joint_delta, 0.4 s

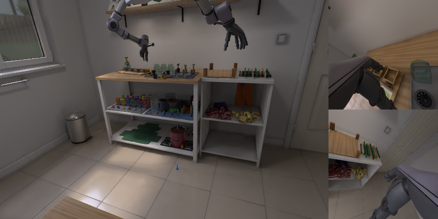R joints -42 67 107 27 -23 42, 354 -517 1130, 0 0 -100, 100 0 0, 96, tips 15 -12 123, 26 105 124, 5 106 125, -16 106 122, -40 102 103. L joints -42 11 106 -32 -65 102, 152 426 1011, 0 0 -100, -17 -98 0, 96, tips 15 13 123, 25 -101 126, 5 -106 125, -11 -40 66, -27 -38 60. Torso joints 783. Base. Camera -526 -1335 1206, 40 83 -37, 89 -46 -6

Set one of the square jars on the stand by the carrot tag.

R501500500501500499500 L577482469508442496485t500488501i499509500m500513500r500500500l500500500 B500500500
